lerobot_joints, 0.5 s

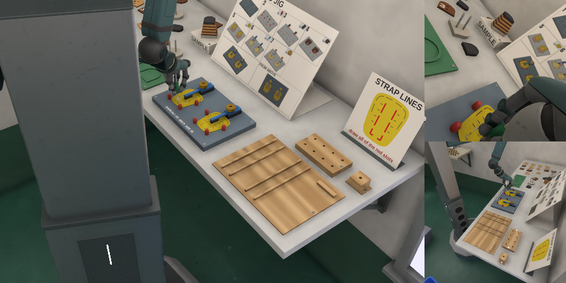R joints 44 82 119 -59 0, 328 -240 893, 0 0 -100, 72 -70 0, 2, tips 16 38 124, 24 52 126, 6 57 125. Torso joints 954. Base. Camera -922 -91 1823, 72 -15 -67, -19 -98 2
{"j1.pos": 44.3, "j2.pos": 82.5, "j3.pos": 119.1, "j4.pos": -58.8, "j5.pos": 0.0, "grip.pos": 2, "thumb_x.pos": 15.6, "thumb_y.pos": 37.7, "thumb_z.pos": 124.2, "index_x.pos": 24.5, "index_y.pos": 52.2, "index_z.pos": 125.7, "middle_x.pos": 6.1, "middle_y.pos": 56.7, "middle_z.pos": 124.6, "t1.pos": 953.6, "forward.pos": 0.0, "left.pos": 0.0, "turn_left.pos": 0.0}

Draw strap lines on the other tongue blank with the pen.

{"j1.pos": 46.0, "j2.pos": 78.9, "j3.pos": 122.0, "j4.pos": -58.1, "j5.pos": 0.0, "grip.pos": 0, "thumb_x.pos": 15.0, "thumb_y.pos": 45.1, "thumb_z.pos": 121.8, "index_x.pos": 24.0, "index_y.pos": 50.7, "index_z.pos": 125.2, "middle_x.pos": 6.0, "middle_y.pos": 51.6, "middle_z.pos": 122.5, "t1.pos": 953.6, "forward.pos": 0.0, "left.pos": 0.0, "turn_left.pos": 0.0}
